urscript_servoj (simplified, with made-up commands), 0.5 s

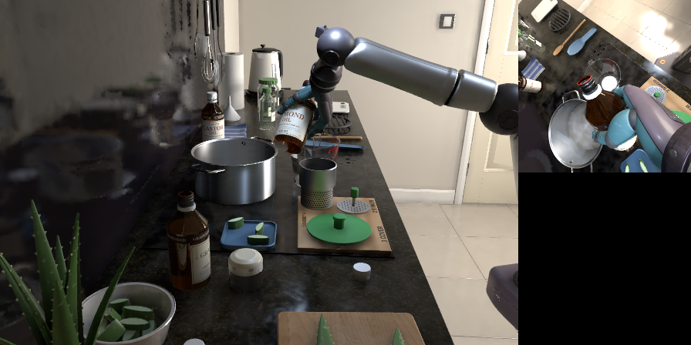R joints 8 29 -25 45 -16 89 156, 573 -318 212, 63 -50 -59, -76 -28 -59, 57, tips 15 13 124, 20 85 126, 3 86 125, -13 87 122, -27 88 109. Torso joints 479. Base. Camera 900 782 520, -20 -91 -37, -98 22 0
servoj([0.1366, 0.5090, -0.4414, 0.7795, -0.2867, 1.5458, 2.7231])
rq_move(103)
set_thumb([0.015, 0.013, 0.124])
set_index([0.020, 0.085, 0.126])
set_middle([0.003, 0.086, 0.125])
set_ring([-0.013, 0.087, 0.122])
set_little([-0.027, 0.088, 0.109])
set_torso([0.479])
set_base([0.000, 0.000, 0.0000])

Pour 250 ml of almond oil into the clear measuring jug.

servoj([0.2403, 0.4724, -0.3960, 0.8101, -0.1337, 1.5401, 2.6820])
rq_move(143)
set_thumb([0.018, 0.050, 0.115])
set_index([0.021, 0.075, 0.126])
set_middle([0.004, 0.070, 0.122])
set_ring([-0.013, 0.081, 0.122])
set_little([-0.027, 0.088, 0.110])
